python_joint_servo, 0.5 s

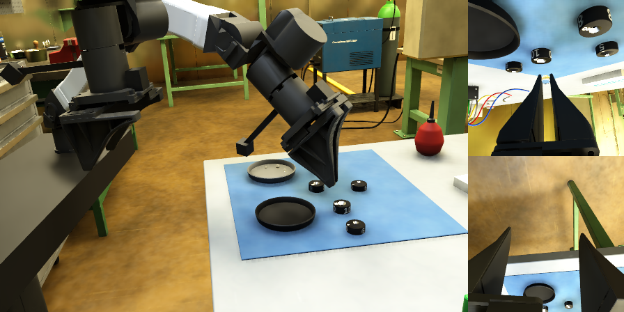R joints 48 20 83 75 92 51, 272 -29 113, 6 0 -100, 6 100 0, 75. L joints 29 53 56 26 90 0, 605 -6 46, 62 -35 -70, 49 87 0, 9. Camera 522 -579 312, -9 93 -36, 99 7 -7
right.servo_j([0.829, 0.348, 1.451, 1.306, 1.613, 0.888])
right.gripper.move(0.075)
left.servo_j([0.511, 0.917, 0.973, 0.454, 1.568, -0.001])
left.gripper.move(0.009)

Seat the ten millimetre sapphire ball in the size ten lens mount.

left.servo_j([0.518, 0.957, 0.964, 0.380, 1.568, -0.001])
left.gripper.move(0.007)
